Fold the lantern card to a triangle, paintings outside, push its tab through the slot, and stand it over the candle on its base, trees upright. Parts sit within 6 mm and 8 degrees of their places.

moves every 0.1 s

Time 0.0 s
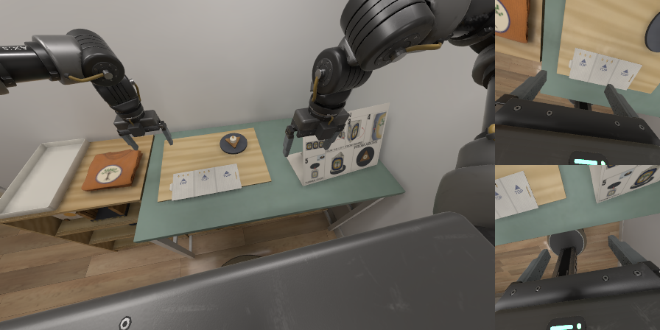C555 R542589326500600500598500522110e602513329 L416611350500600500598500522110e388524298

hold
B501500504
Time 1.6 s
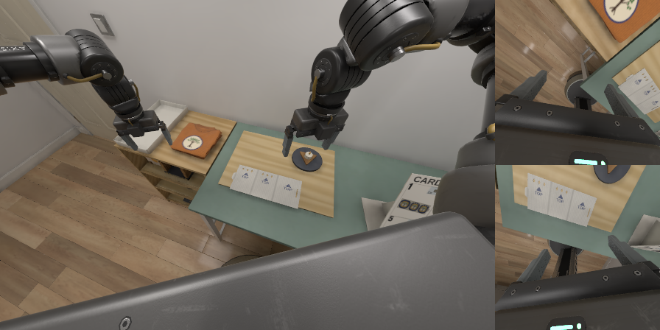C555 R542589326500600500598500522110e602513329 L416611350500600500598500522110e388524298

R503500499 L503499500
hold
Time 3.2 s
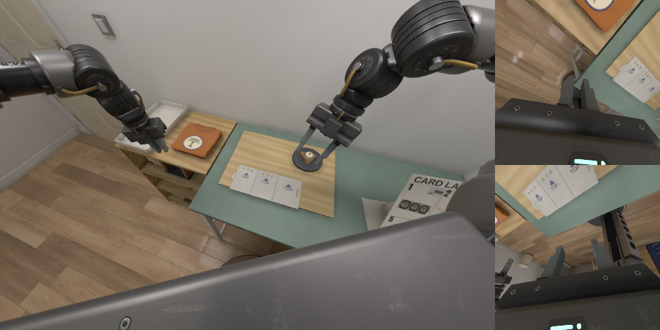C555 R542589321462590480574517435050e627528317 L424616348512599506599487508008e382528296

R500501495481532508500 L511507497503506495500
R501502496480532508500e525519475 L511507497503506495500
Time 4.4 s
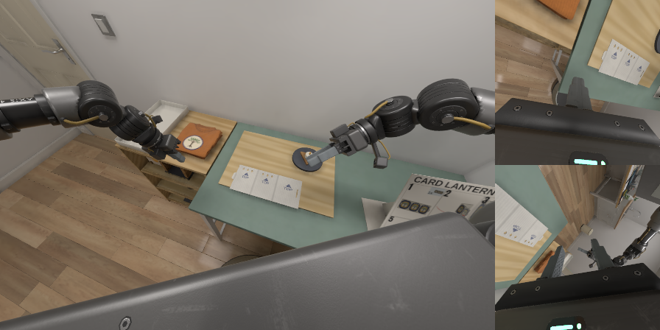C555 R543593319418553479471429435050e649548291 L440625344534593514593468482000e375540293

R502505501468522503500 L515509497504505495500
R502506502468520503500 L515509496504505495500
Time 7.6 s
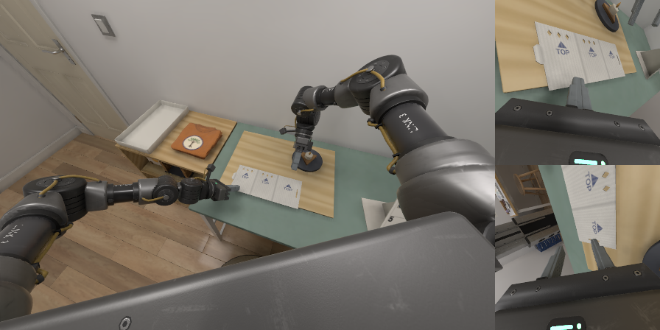C555 R549642347478569431521572566050e578552344 L491661334573558536565459436000e387593289

L499507502
L499512504
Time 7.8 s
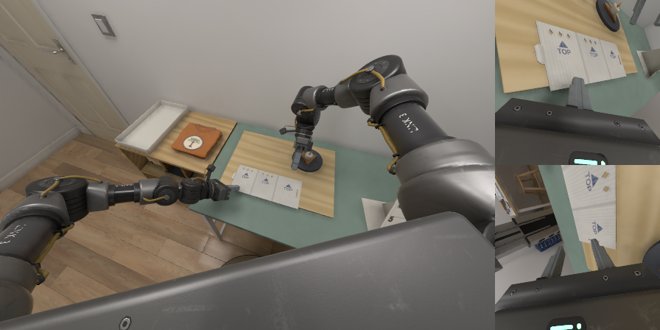C555 R549642347478569431521572566050e578551344 L491663335573557536564458436000e387593289

L500513503
L500509502
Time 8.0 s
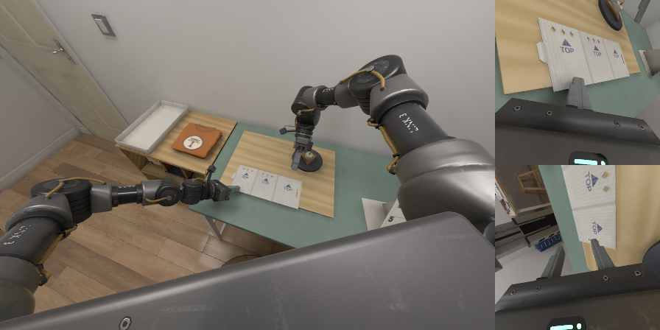C555 R549642347478569431521572566050e578551344 L491665336573557536564458436000e388595289

L500507501
L500506501
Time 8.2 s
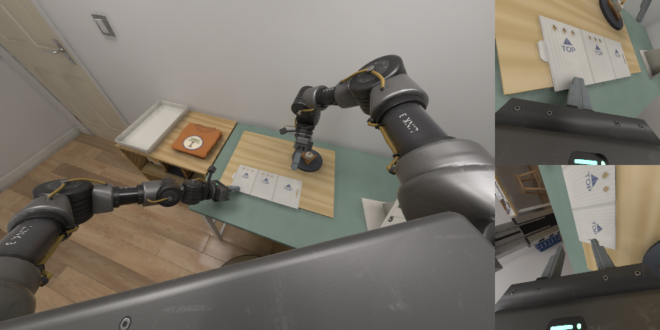C555 R549642347478569431521572566050e578552344 L491666336574557536564458436000e389596289

hold
L500504501
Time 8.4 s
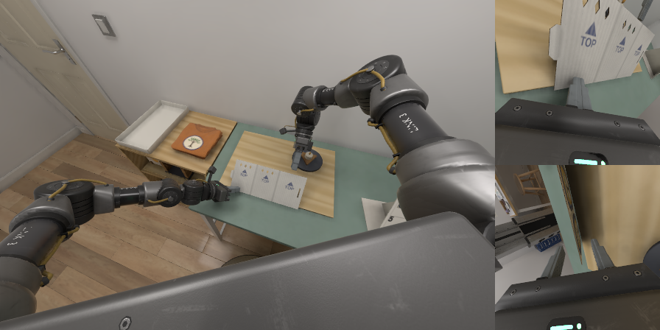C555 R549642347478569431521572566050e578552344 L491667336574557536564458436000e389596289

hold
hold
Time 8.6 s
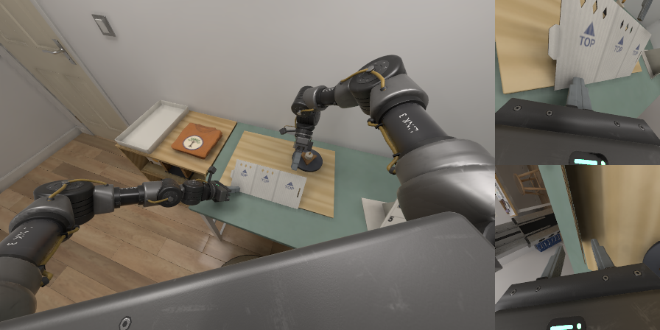C555 R549642347478569431521572566050e578552344 L491667336574557536564458436000e389596289

hold
R498508494499500501467
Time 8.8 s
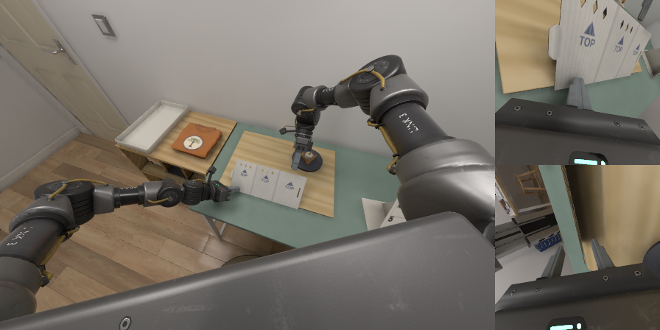C555 R549642347478569431521572566050e578552344 L491667336574557536564458436000e389596289

R495516488498500501500
R494520484
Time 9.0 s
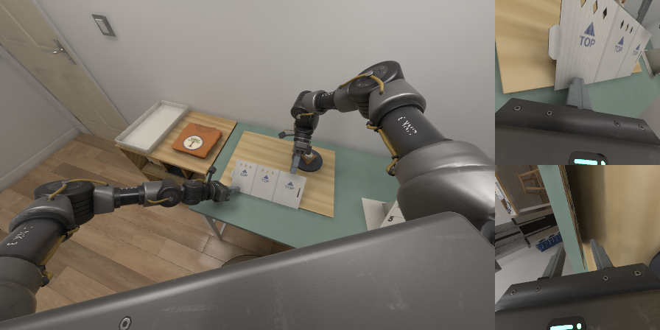C555 R547646344478568430520573565041e579554344 L491667336574557536564458436000e389596289

R494518485
R496514487499501500500
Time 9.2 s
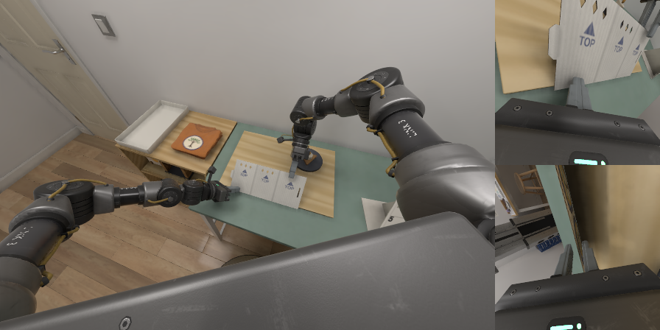C555 R546650340478568430520574565017e581557343 L491667336574557536564458436000e389596289

R498509491
R498505496
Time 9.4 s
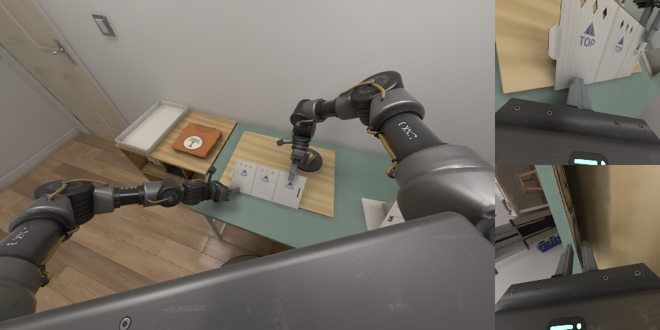C555 R546651339477567430521574564017e582559343 L491667336574557536564458436000e389596289

R499502499
hold
R501500501500500500483
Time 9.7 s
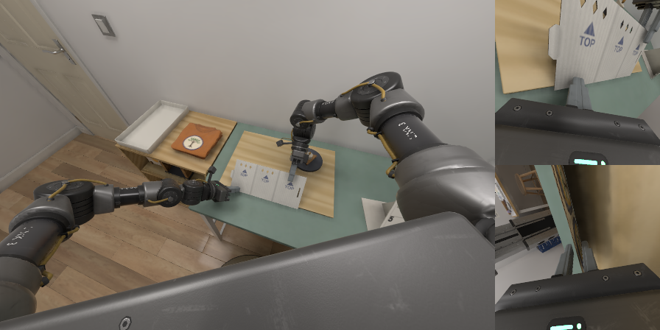C555 R546651338477567430521574564017e582560343 L491667336574557536564458436000e389596289

hold
hold
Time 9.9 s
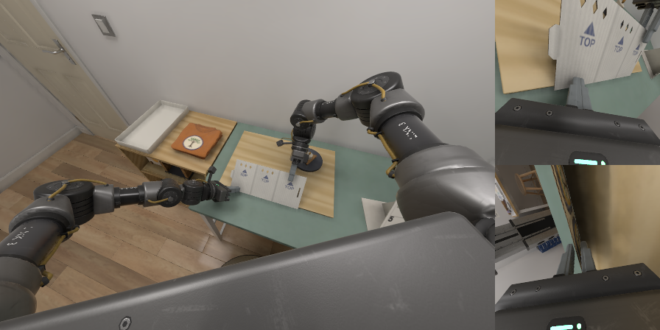C555 R546651339477567430521574564006e582560343 L491667336574557536564458436000e389596289

hold
hold
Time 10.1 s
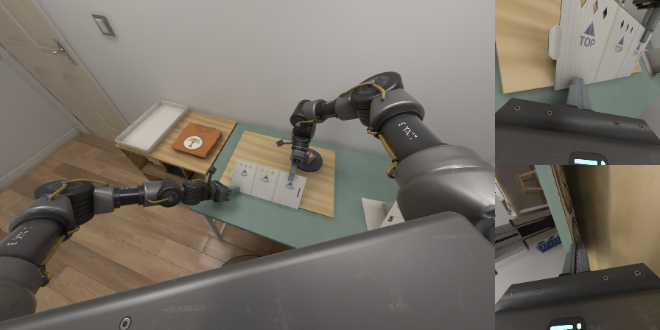C555 R546651339477567430521574564001e582560343 L491667336574557536564458436000e389596289

hold
L500500500
R500499501500500501500 L499498498501500499500e497498500
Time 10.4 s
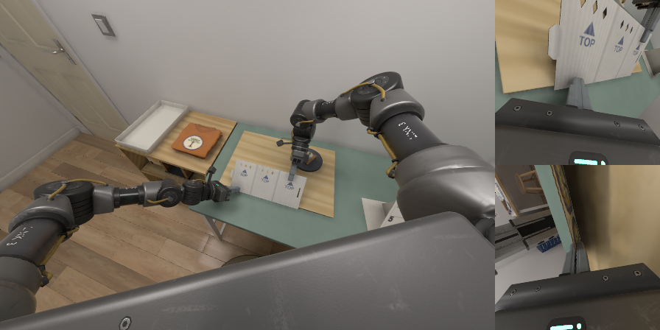C555 R546651339477567430521574564001e582560343 L491667336573557536564458436000e389596289

R500490504501499504500 L499490493503499497500
R501481506502498508500 L499482488505499494500
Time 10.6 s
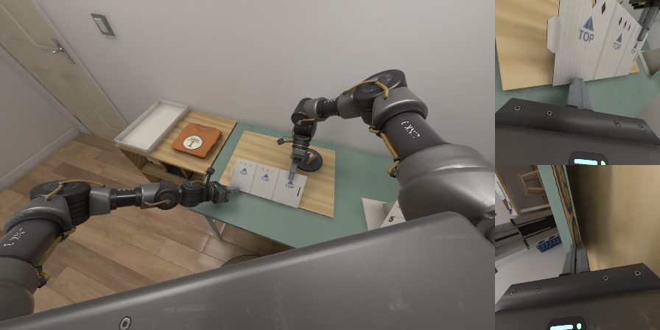C555 R546649339475567430517574565001e583558342 L490664334575554538564458435000e387596287

R500476504503497512500 L500472486508498491500
R498477501504497516500 L501467486511498488500
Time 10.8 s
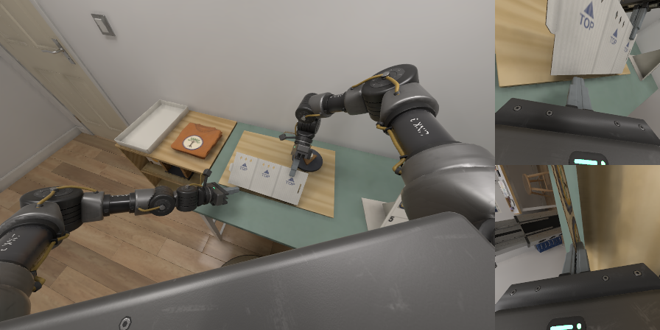C555 R546644340471566431509574567001e587555342 L491658331578546543562458433000e384597284

R497480500504496518500 L502464489513497486500
R497484499504496518500 L503464491513497485500e489513478
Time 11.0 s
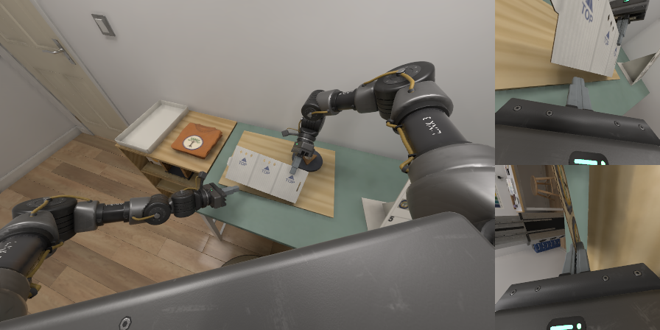C555 R545640340464564432497572569001e592553341 L491651329581534548559459431000e381600279

R496487499505496518500 L502464491513497486500e493513480
R497489498506497518500 L502464491513497486530e495514480
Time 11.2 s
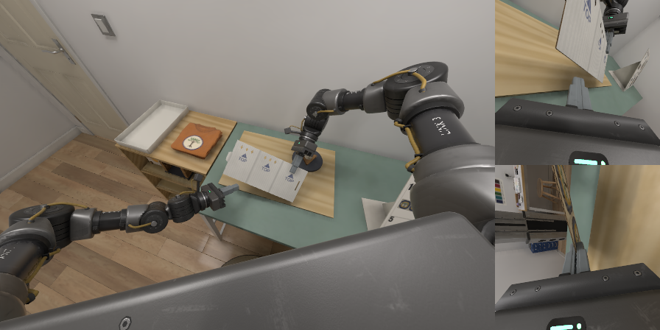C555 R545638340460562433489570571001e597552339 L491645328582525551557459429000e379602275

R497490497506497518500 L502463490514496486500e498517481
R497491497506497518500 L502463491514496486500e501517482
